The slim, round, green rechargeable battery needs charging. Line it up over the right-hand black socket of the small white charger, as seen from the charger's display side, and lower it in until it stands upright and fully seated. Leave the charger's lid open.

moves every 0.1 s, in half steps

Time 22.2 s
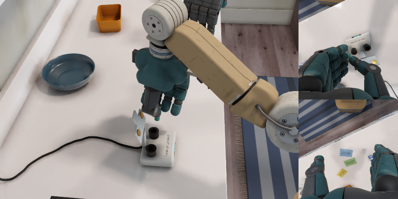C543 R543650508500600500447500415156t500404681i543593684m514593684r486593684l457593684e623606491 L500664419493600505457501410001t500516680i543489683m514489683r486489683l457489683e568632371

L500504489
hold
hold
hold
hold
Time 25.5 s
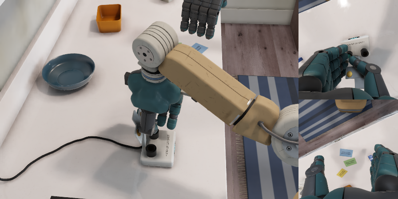C543 R543650508500600500447500415156t500404681i543593684m514593684r486593684l457593684e623606491 L497673413496599513467511406001t500516680i543489683m514489683r486489683l457489683e569633363

L503512497507484495500
L504508498506488498500
L504506498504492498500
L503504501
hold
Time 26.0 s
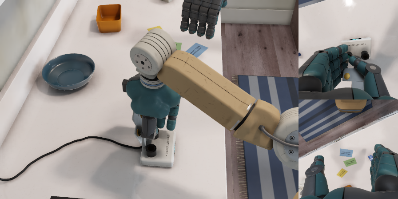C543 R543650508500600500447500415156t500404681i543593684m514593684r486593684l457593684e623606491 L497675413497599516475515404001t500515680i543489683m514489683r486489683l457489683e569633362

L504502500
hold
Lm500502499r500502499
L504502500500496500500t500501499i500496500m500496500r500496500l500496500
L504502500500490500500t500514500i500486500m500489500r500489500l500486500
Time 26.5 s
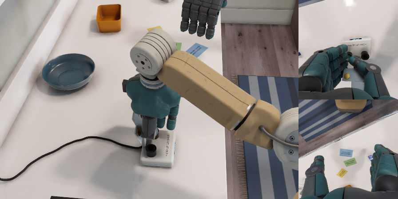C543 R543650508500600500447500415156t500404681i543593684m514593684r486593684l457593684e623606491 L497675413497599516477515404003t500516679i543487683m514487683r486487683l457487683e569633362

L504500500500490500500t500523501i500484500m500482501r500482501l500484500
Lt500523501i500486500m500485500r500485500l500486500
L504498500500496500500t500516501i500485500m500485500r500485500l500485500
L506498500t500509500
L506496500501496502500
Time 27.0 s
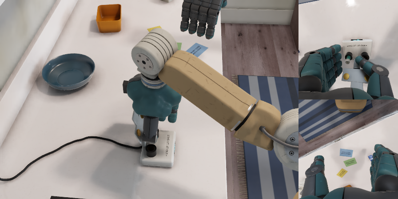C543 R543650508500600500447500415156t500404681i543593684m514593684r486593684l457593684e623606491 L497675413497599516482515403044t500537681i543467684m514467684r486467684l457467684e569634361

L507494501
L508490503498498501500
L510482504
L511464506500500500500
L511450506500502500500
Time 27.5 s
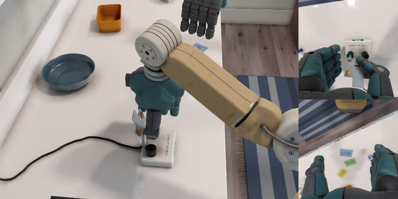C543 R543650508500600500447500415156t500404681i543593684m514593684r486593684l457593684e623606491 L499669414496599516483515403049t500539680i543464684m514464684r486464684l457464684e569634361

L512440513
L513438523500502500500
L512444534
L510452541502502499500
L508468540
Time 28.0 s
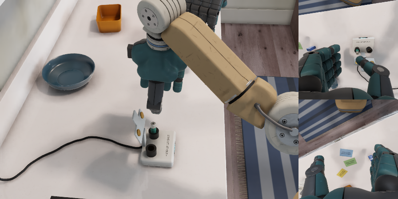C543 R543650508500600500447500415156t500404681i543593684m514593684r486593684l457593684e623606491 L501654422496599517481516403049t500539680i543464684m514464684r486464684l457464684e565628366

L506482532503500501500
L505492517
hold
hold
hold
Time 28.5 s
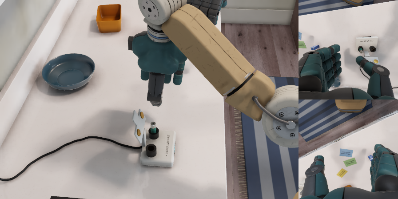C543 R543650508500600501447500415156t500404681i543593684m514593684r486593684l457593684e623606491 L501653425495598518481516403049t500539680i543464684m514464684r486464684l457464684e565627370

hold
hold
hold
hold
hold
hold
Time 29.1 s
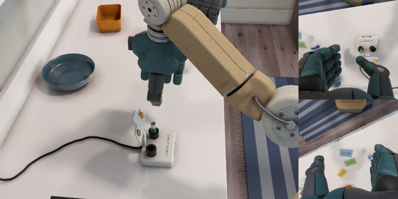C543 R543650508500600500447500415156t500404681i543593684m514593684r486593684l457593684e623606491 L501653425495598518481517403049t500539680i543464684m514464684r486464684l457464684e565627370

hold
hold
hold
hold
hold
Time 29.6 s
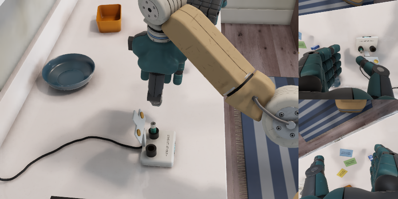C543 R543650508500600500447500415156t500404681i543593684m514593684r486593684l457593684e623606491 L501653425495598518481517403049t500539680i543464684m514464684r486464684l457464684e565627370

done
